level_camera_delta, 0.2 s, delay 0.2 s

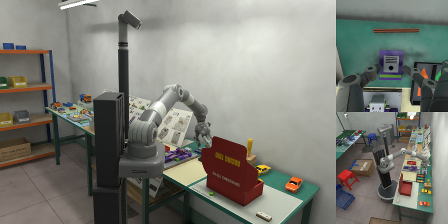R 286 703 1799, 14 98 10, 67 -2 -74, 56, tips 0 -41 176, 30 125 157, 0 38 178, -30 125 157. Base. Camera 1558, 1 24 97, 100 -3 0

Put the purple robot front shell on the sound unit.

R499515500500500500501t500500500i500500500m500500500r500501500
